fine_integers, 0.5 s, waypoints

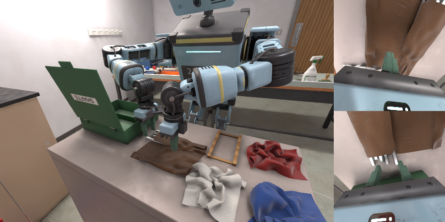R 473 -141 36, 0 1 -100, 100 -8 0, 47. L 546 22 51, 0 1 -100, -100 1 0, 0. Base. Camera 946 226 420, -78 -44 -44, -47 88 -5
47312,-14126,3573,-23086,-21285,-94,4710,54583,2248,5089,-22094,22298,74,0,0,0,0

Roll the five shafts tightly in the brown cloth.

48109,-14777,2259,-23324,-21035,-48,4710,54586,2254,5075,-22096,22297,78,0,-3,-1,0
